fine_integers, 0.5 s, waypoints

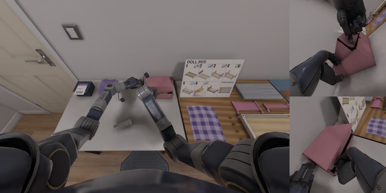R 553 -23 880, 53 38 -76, 20 -92 -33, 0, tips 21 44 80, 17 49 125, 6 44 74, -10 40 66, -22 39 60. L 640 48 852, 47 -49 -73, -22 74 -64, 35, tips 15 -22 125, 24 -72 125, 6 -72 126, -10 -40 66, -22 -39 59. Base. Head 0 56. Camera 102 1 1488, 56 0 -83, 0 -100 0
55316,-2279,88041,-26336,-1302,-8148,0,2098,4444,8032,1704,4864,12479,614,4391,7433,-980,3990,6607,-2201,3911,5952,63975,4758,85161,-5222,25547,-8688,3516,1452,-2198,12458,2372,-7194,12538,588,-7233,12575,-957,-4045,6588,-2166,-3917,5945,0,0,0,-3,9781

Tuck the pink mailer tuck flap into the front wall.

55395,-2356,87518,-26349,-1288,-8145,0,2134,4427,8052,1602,5074,12582,614,4322,7471,-990,4048,6615,-2198,3919,5953,63823,4795,84231,-5187,25701,-8432,2070,1465,-2188,12459,2354,-5907,12241,584,-7227,12578,-959,-4048,6569,-2145,-3962,5909,-1,-2,1,-4,9781
